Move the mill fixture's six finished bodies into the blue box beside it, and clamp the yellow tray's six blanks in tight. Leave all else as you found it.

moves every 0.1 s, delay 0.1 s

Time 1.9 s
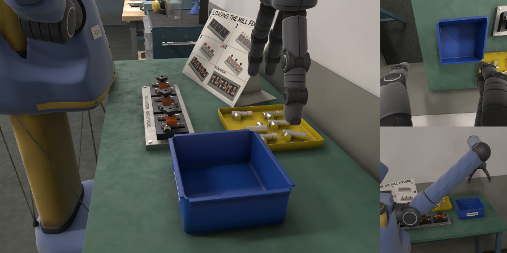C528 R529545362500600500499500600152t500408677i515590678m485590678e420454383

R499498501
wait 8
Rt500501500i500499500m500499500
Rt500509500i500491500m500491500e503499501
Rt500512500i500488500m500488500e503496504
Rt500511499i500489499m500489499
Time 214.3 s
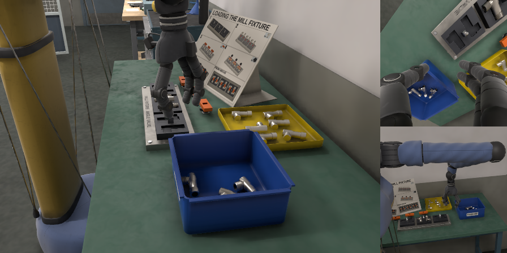C528 R491581426506600499563497578068t500454676i515545678m485544678e407450365

R486498557501524501500
R485499557501525501500
R486501557500525501500
R485504557500524501500e553512517
R486512555500523500500e555514520
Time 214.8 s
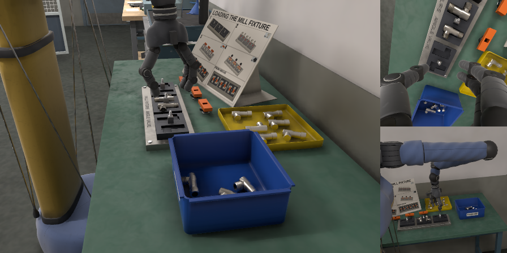C528 R484581456505600496590497543068t500454676i515545678m485544678e430454371

R487519552500522500500e556518525
R487523549501521501500e552521528
R488522545501519500500
R490517534500515500500
R493511523500510500500
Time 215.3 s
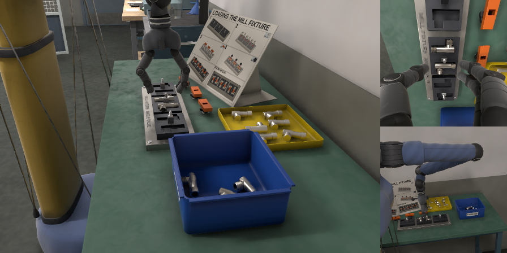C528 R478592481504600495600496507068t500454676i515545678m485544678e461464385

R496505514501506500500
R497502508501503500500
hold
hold
R499499502
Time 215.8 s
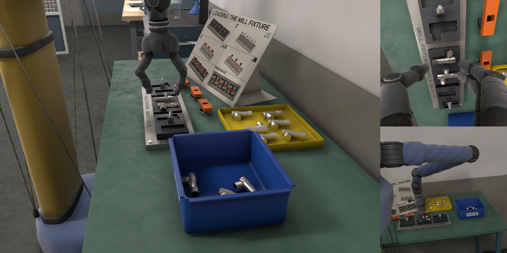C528 R477595486503600495600497499068t500454676i515545678m485544678e468469391

hold
hold
hold
R499505501
R499511501499500500500
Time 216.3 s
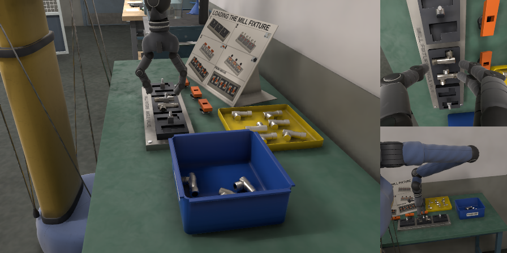C528 R477595487503600495600497499068t500454676i515545678m485544678e468469391

R499513501
R499511501
R498508501
R498505501t500504500i500495500m500496500
Rt500512500i500488500m500488500
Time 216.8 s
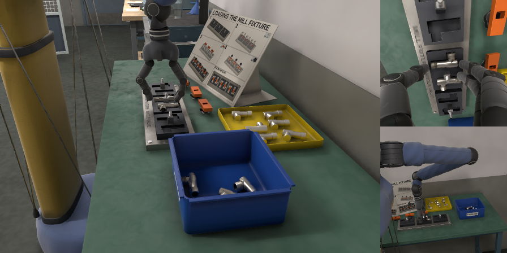C528 R477601486503600494600497499067t500454676i515545678m485544678e469473392

R499500501t500501500i500499500m500499500
Rt500503499i500496499m500498499
Rt500507499i500493499m500497499
Rt500511498i500491499m500493499
Ri500490499
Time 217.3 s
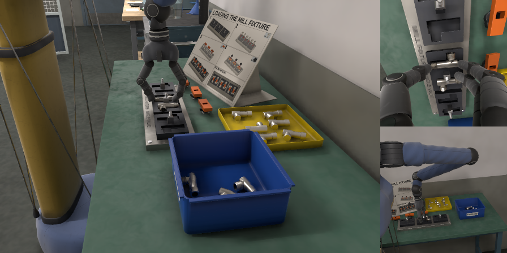C528 R477602486504600495600496499056t500461676i515542678m485537677e468473392

Rt500510498i500488498m500494499
Rt500510498i500487498
hold
Rt500510498
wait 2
R498500501
R497499501
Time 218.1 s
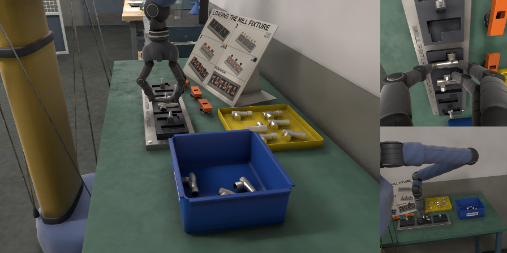C528 R477602486504600495600496499052t500462676i515542678m485530676e468473392

R497497501
R498494501
R499491501
R499490501i500485498m500499500
R498492504e501494499
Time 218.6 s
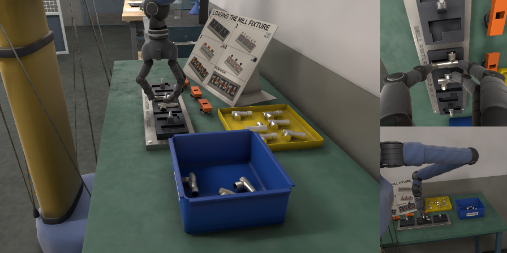C528 R476600486503600495600496499051t500462676i515542678m485530676e468472392

R498496507
R498499510
R498501510
R498503507
R499506503
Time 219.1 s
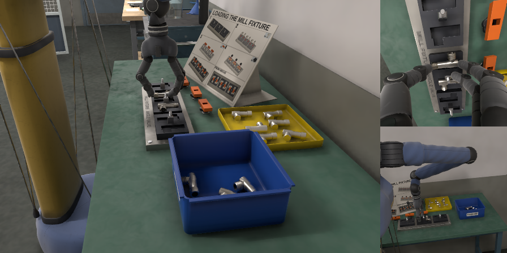C528 R476599489503600494600497499051t500462676i515542678m485529676e472472394

R499507501
R499507500
R499506500
R499502501
R499493501
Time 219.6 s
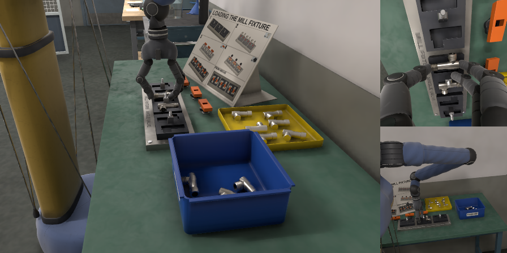C528 R476601490503600495600497499050t500463676i515542678m485529676e472474395

R499483501
R499469501500499500500e498481495
R500460498500497500500e495474492
R504462485500493500500e478472480
R509470469500489500500e457473467
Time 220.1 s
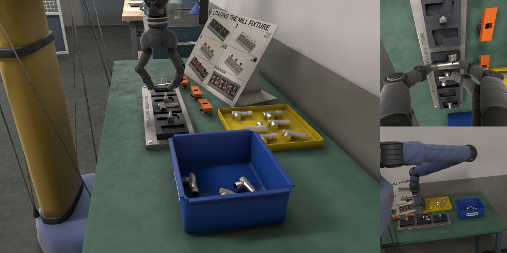C528 R476590489504600495600496501051t500462676i515542678m485529676e472467393

R514482455500485500500e442476462
R516493449500484500500
R518498447499484500500
R518499447499484500500
R518498447500483500500
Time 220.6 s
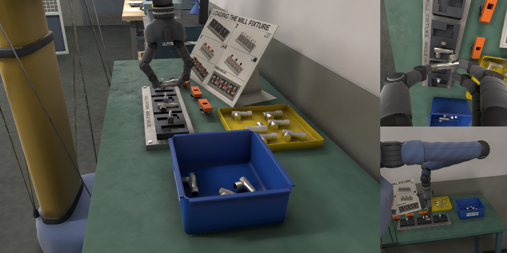C528 R483583466504600496596497526051t500462676i515542678m485529676e446457377

R517498448500483499500
R517498447500484499500
R517498447500484499500
R518498446500484499500
R518498447499484499500
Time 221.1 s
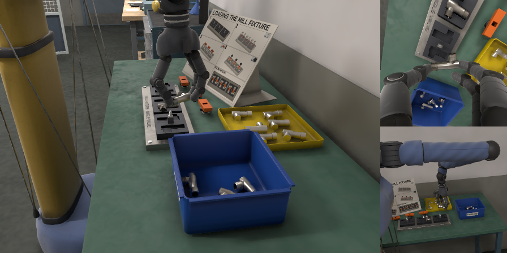C528 R493582438505600498584497554051t500462676i515542678m485529676e421452368

R518498447499484499500
R518498447499483499500
R517498447499483499500
R517498448499484499500
R516497449499485500500
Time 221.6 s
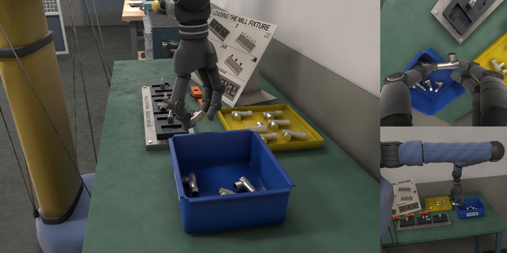C528 R503583409506600500564497577051t500462676i515542678m485529676e410450366

R515498454500486500500
R512498465500489499500
R508498477499493499500
R503497487499496499500
R501498494499498500500
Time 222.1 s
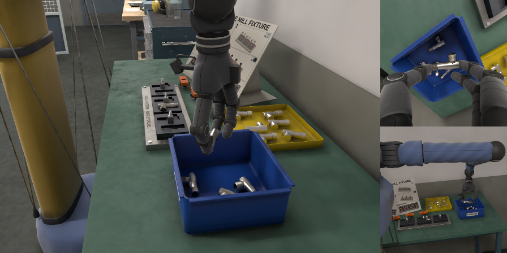C528 R510583387506600501546496589051t500462676i515542678m485529676e408450366

R500498498499499500500
R500498501
hold
hold
hold
R499506502
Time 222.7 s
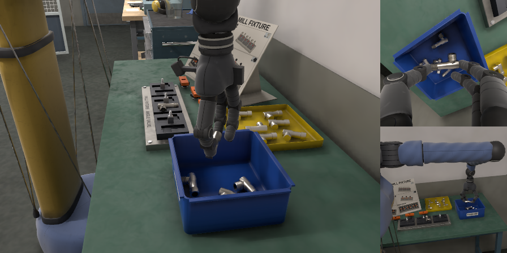C528 R511582385506600501544497590051t500462676i515542678m485529676e409450366

R499516502500501500500
R499527502
R499533501
R499537501
R499536501
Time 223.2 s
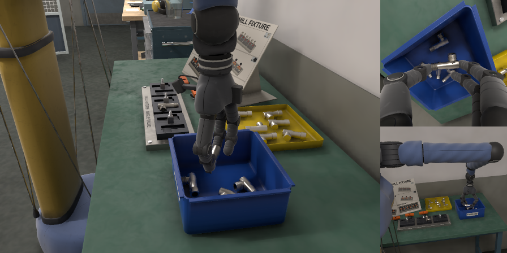C528 R511594385505600501544497590051t500462676i515542678m485529676e413453366

R498529501
R498520501
R498512501
R499506501
R499504501
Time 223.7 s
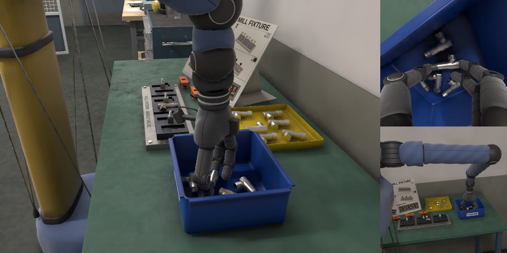C528 R510608385506600501544497590051t500462676i515542678m485529676e419457368

R500503501
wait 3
Rt500505499i500492499
Rt500499500i500499500
Rt500498500i500501500m500502500
Rt500497500i500503500m500503500
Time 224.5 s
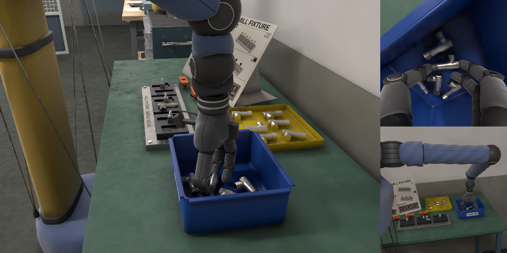C528 R511610385506600501544497590052t500462676i515543678m485529676e419458368

Rt500497500i500504500m500505500
R499497501t500494500i500505500m500510501
R498489501t500494501i500502500m500511501
R498479501i500498500m500509501
R499465501i500497500m500505501
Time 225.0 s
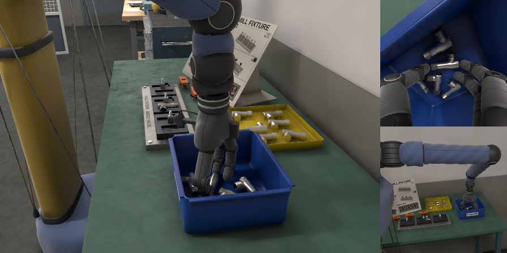C528 R511609385506600501544497590065t500456676i515548678m485539677e419457368

R498456503
R497454509500496500500
R494460518500490500500t500501500
R490470532500480501500
R485481545500472501500
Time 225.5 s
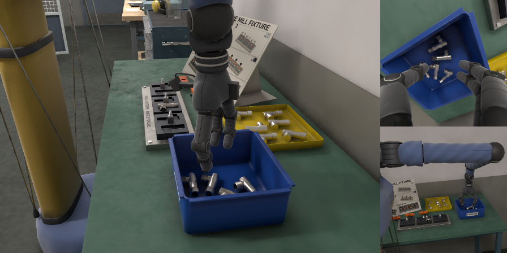C528 R509589388507600501539497592068t500454677i515545678m485544678e410452366

R483487552500468501500
R483488553500467500500
R483488554501467500500e507498500
R482489553501468501500
R483490555501466501500
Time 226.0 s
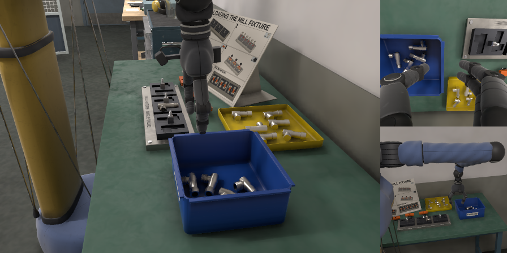C528 R502582413505600503485497599067t500455677i515545678m485544678e409451366

R482494554500467501500
R483503552500468501500
R483510552501468500500
R483515551501469500500e530508508
R483517550501469500500
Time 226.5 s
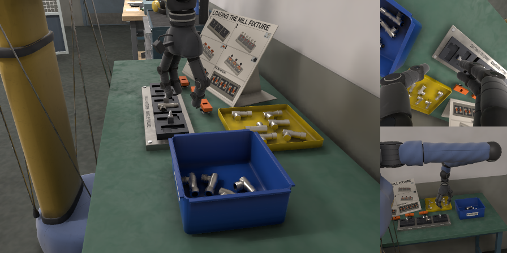C528 R493581441502600505431497573067t500455677i515545678m485544678e420454368

R484517550500469500500
R483517550500470501500
R485515547501472500500
R486514543501474500500
R488510533500480500500
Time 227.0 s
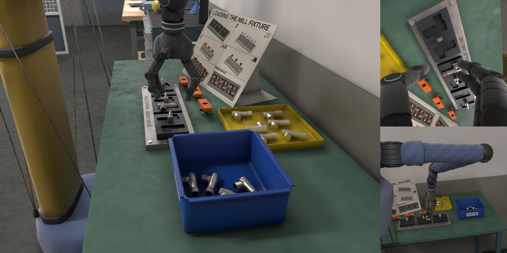C528 R485591467498600505403497525067t500455677i515545678m485544678e441461375

R492506523500487500500e518506508
R495503513501492500500
R497501507500496500500
R498500504
R499499502500500500500
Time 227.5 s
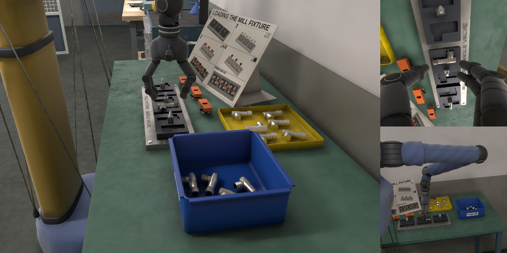C528 R482595477497600505400497502067t500455677i515545678m485544678e451465381

hold
hold
hold
R498504501
R498510501
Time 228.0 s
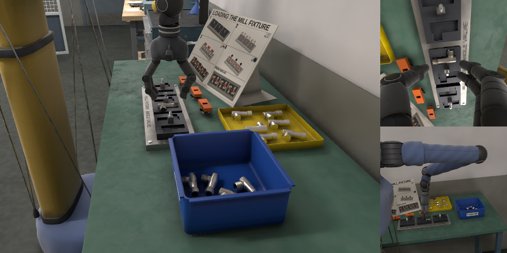C528 R482595478497600505400497502067t500455677i515545678m485544678e452466381

R499513501
R499511500
R499508500
R499504501t500504500i500496500m500496500
Rt500512500i500488500m500488500
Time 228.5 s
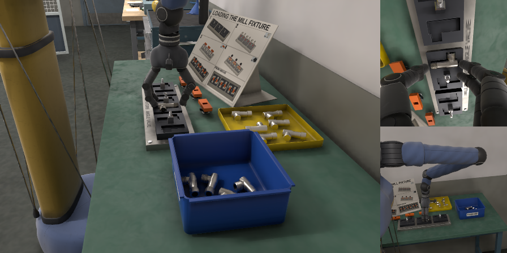C528 R482601477496600505400496502067t500455677i515545678m485544678e452469381

Ri500488500m500489500
Rt500501499i500498499m500500499
Rt500504498i500496498m500501499
Rt500508497i500492498m500498499
Rt500509498i500491499
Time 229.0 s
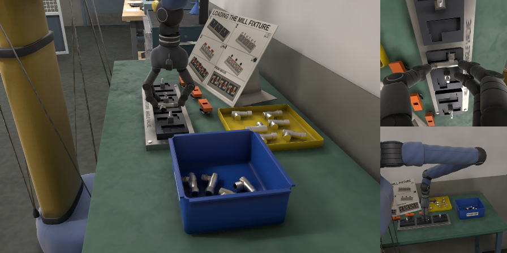C528 R482602477496600505400496502056t500461676i515542678m485536677e452469382

Rt500510498i500488498m500494499
Ri500488499
Rt500510499i500487499
Rm500498500
Ri500487498
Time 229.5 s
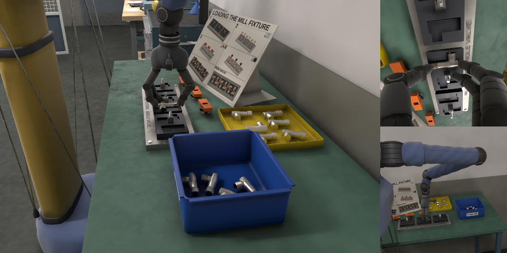C528 R482601477497600505400496502051t500462676i515542678m485530676e452469382

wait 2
R500500502
R501499502
R501497502
R500494501
R500491501
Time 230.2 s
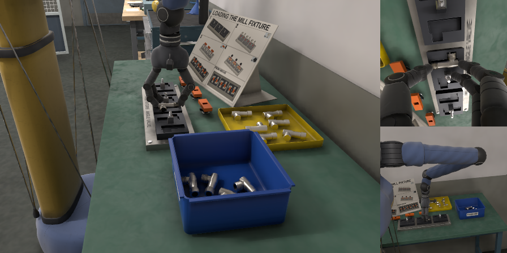C528 R482601478496600505400496502051t500463677i515542678m485530677e453469382

R500490501
R500492498
R499496495
R500499493
R500501493
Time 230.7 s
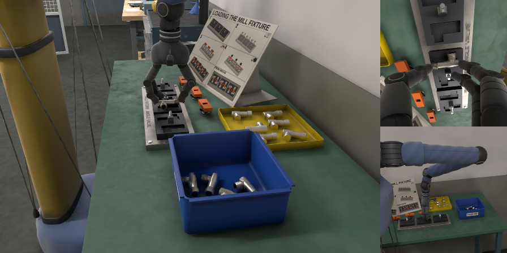C528 R482598476497600505400497502050t500463677i515543678m485529677e451467380

R500503496500499500500
R499506499
R499507501
R499507501
R499506501
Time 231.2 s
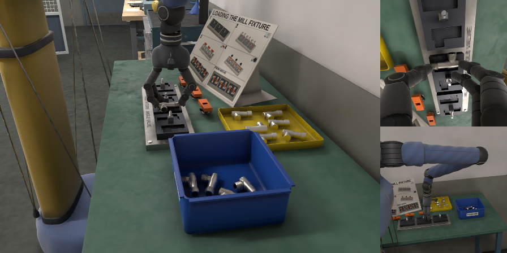C528 R483600474497600505400497501050t500463676i515543678m485529677e449467380

R499502501
R499493500500501500500
R499485498500503500500e493490495
R503479490500515500500e484485490
R507478480500528500500e472483484
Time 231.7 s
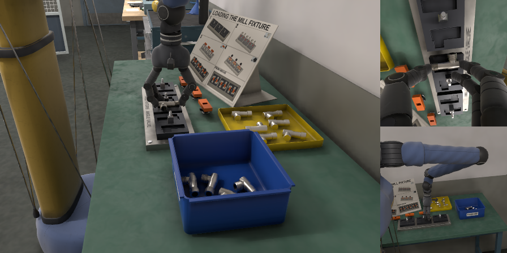C528 R483599474497600505400496503050t500463677i515543678m485529677e449466379

R511479470500539500500e464483482
R512481464500545500500
R514481461500548500500
R514481462499548500500
R514481462499549500500
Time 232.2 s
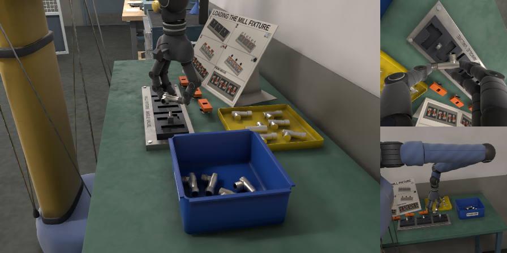C528 R489589458501600507426496567050t500463677i515543678m485529677e432458371

R514482463500549500500
R514484463500548500500
R514487463499548501500e483491495
R514492463499548501500e489492497
R515497462499549500500
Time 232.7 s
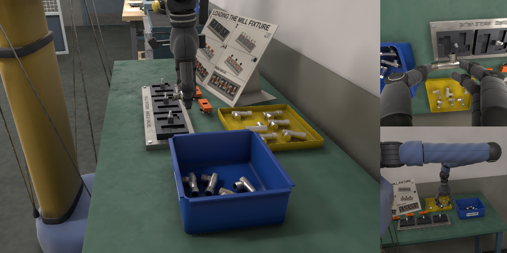C528 R497581437505600504505496600050t500463677i515543678m485529677e418453368

R514501462499549500500
R514501463500548500500
R514501463500548500500
R514501463499548500500
R513501465499546500500
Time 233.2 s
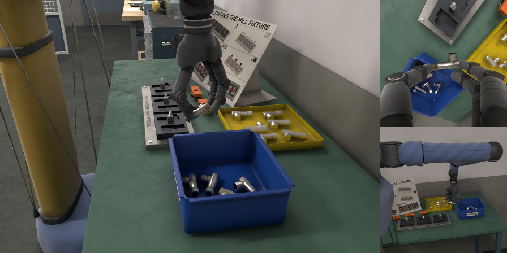C528 R505581416505600499581496558050t500463677i515543678m485529677e415452367

R512500469499542500500
R508500476499532500500
R506499484499521500500
R503499492499512500500e504497500
R501499496499507499500
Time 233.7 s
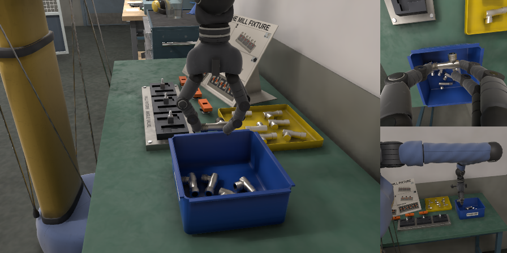C528 R510583401503600495600497496050t500463677i515543678m485529677e416453367

hold
hold
hold
hold
hold
R500505501
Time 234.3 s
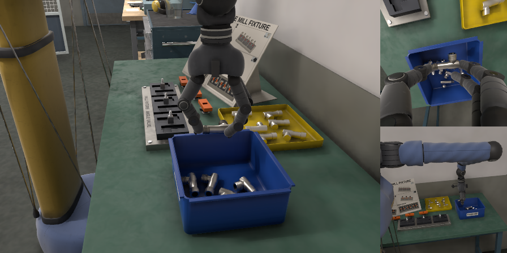C528 R511583399503600494599496490050t500463677i515543678m485529677e417452367

R500515500
R500526500
R499533501500500500500
R499536501
R498536501
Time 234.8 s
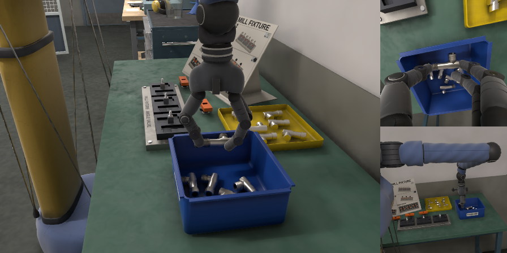C528 R511593399502600494599497490050t500463677i515543678m485529677e421455368

R498528501
R498519502
R499511501
R498507501
R499504501
